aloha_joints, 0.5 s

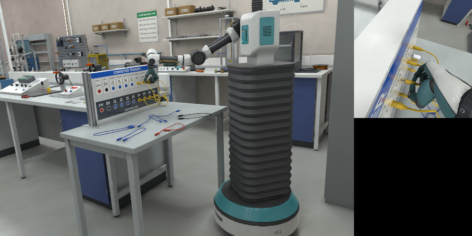R joints 54 12 43 -16 -93 145, 618 -442 984, 55 -8 -83, -72 -55 -42, 0, tips 18 36 106, 18 57 108, 6 45 63, -10 43 56, -22 42 50. Torso joints 432. Base. Camera 922 1669 1256, -23 -94 -25, -97 25 -6
[0.941, 0.203, 0.743, -0.284, -1.617, 2.525, 0.00, 0.018, 0.036, 0.106, 0.018, 0.057, 0.108, 0.006, 0.045, 0.063, -0.010, 0.043, 0.056, -0.022, 0.042, 0.050, 0.432, 0.000, 0.000, 0.000]

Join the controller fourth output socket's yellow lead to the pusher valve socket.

[0.980, 0.204, 0.670, -0.288, -1.582, 2.528, 0.00, 0.018, 0.042, 0.103, 0.019, 0.051, 0.105, 0.006, 0.045, 0.063, -0.010, 0.042, 0.056, -0.022, 0.042, 0.050, 0.432, 0.000, 0.000, 0.000]
